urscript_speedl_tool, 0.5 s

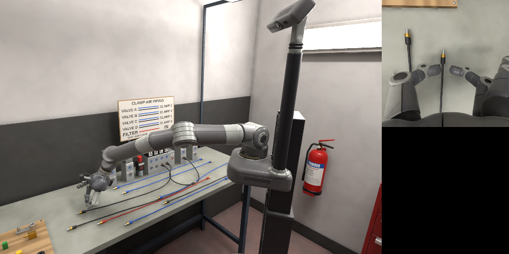R -506 674 959, -48 86 -17, -52 -12 85, 17, tips 0 -21 158, 30 125 157, 0 19 160, -30 125 157. Base. Camera 720, 1 27 96, 100 -2 0

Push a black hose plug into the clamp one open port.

speedl(in_tool([-0.038, -0.009, 0.064, 0.01, 0.00, -0.01]), a=5)
rq_move(226)
set_thumb([0.000, 0.000, 0.000])
set_index([0.000, 0.000, 0.000])
set_middle([0.000, 0.000, 0.000])
set_ring([0.000, 0.000, 0.000])
set_base([0.000, 0.000, 0.000])
